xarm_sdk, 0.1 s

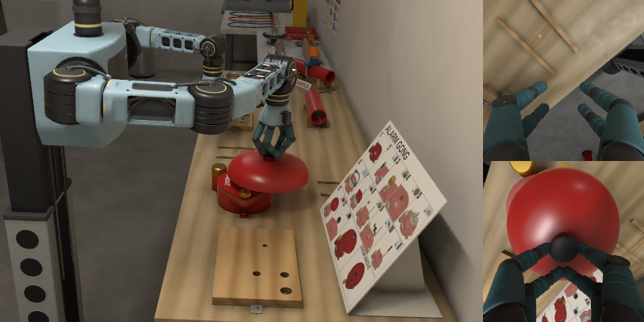R 499 53 157, 0 0 -100, 82 57 0, 30, tips 18 -23 131, 19 23 131, -19 5 125, -19 -6 125. L 315 414 121, 0 0 -100, -70 -71 0, 44, tips 18 30 131, 19 -30 131, -19 -29 131, -19 30 131. Base. Camera 415 -1280 733, 0 91 -41, 100 2 4
right.set_servo_cartesian([499.1, 52.6, 156.7, 179.8, 0.1, 125.0])
right.set_gripper_position(230)
right.move_thumb(18.4, -22.9, 130.5)
right.move_index(18.6, 23.4, 131.0)
right.move_middle(-18.6, 4.9, 125.4)
right.move_ring(-18.6, -5.6, 125.4)
left.set_servo_cartesian([314.7, 413.8, 120.6, 179.8, 0.1, -44.5])
left.set_gripper_position(337)
left.move_thumb(18.4, 30.2, 131.1)
left.move_index(18.6, -30.3, 131.2)
left.move_middle(-18.6, -29.4, 130.7)
left.move_ring(-18.6, 29.8, 130.8)
base.move(0.0, 0.0, 0.0)

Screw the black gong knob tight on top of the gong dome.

right.set_servo_cartesian([486.7, 50.4, 158.1, 180.2, 0.0, 84.5])
right.set_gripper_position(117)
right.move_thumb(18.5, 2.0, 120.3)
right.move_index(18.6, -12.8, 113.1)
right.move_middle(-18.6, -10.3, 115.8)
right.move_ring(-18.6, 10.5, 116.0)
left.set_servo_cartesian([314.6, 413.9, 120.6, 179.8, 0.1, -44.5])
left.set_gripper_position(335)
left.move_thumb(18.4, 30.9, 131.4)
left.move_index(18.6, -30.2, 131.2)
left.move_middle(-18.6, -29.7, 130.8)
left.move_ring(-18.6, 29.6, 130.9)
base.move(0.1, 0.0, 0.0)
